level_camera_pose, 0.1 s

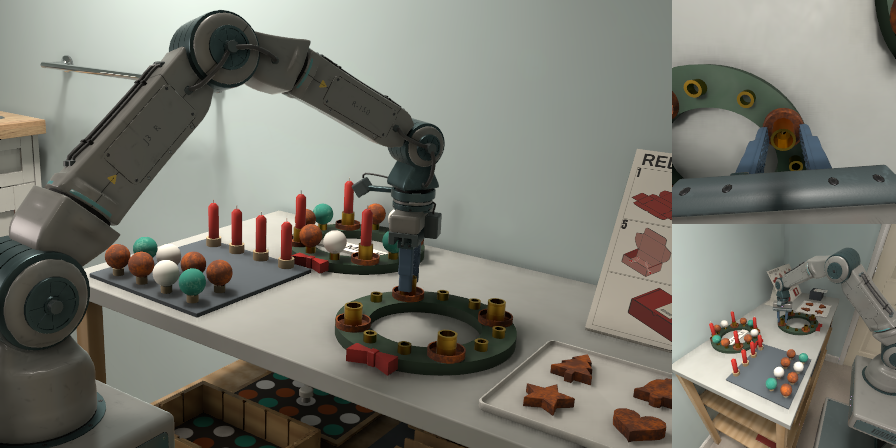R 133 443 1219, 1 100 0, 32 -1 95, 36. Base. Camera 491, 1 28 96, 100 -3 0
R533611555501600500532499595036 B500500500

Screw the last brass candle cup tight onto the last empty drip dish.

R533611555501600500533499595031
